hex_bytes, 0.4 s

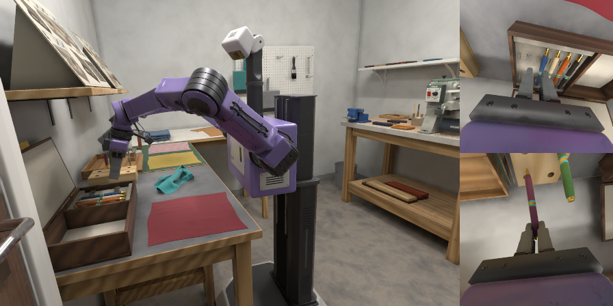R -549 191 1034, -73 57 -38, 46 0 -89, 12. L -394 259 780, -29 95 -7, 29 2 -96, 17. Base. Camera 376, -1 26 97, 100 5 0

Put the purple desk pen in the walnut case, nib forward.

951B7E6A766CA9D819EEE9CE6F36999ED53A86BC09800800800
